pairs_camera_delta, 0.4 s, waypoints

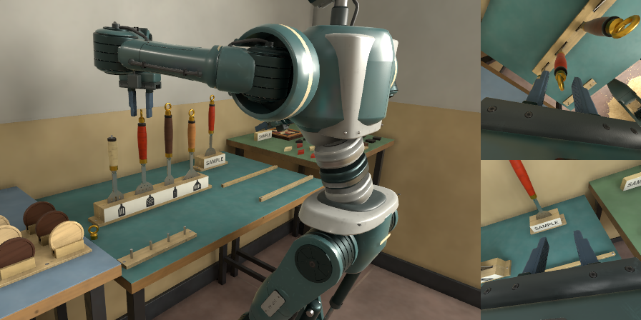R 89 -129 1420, -62 26 74, 72 -17 67, 42. L -295 -141 1068, -5 95 30, 98 11 -19, 39. Base. Camera 502, 4 -95 -30

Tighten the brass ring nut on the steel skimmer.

R: position x=+0 y=+0 z=+0 | L: position x=+0 y=+0 z=+0 rotation rx=-0.6 ry=+13.5 rz=+4.2 grip=-39 | base forward=+0 left=+0 turn_left=+0.0
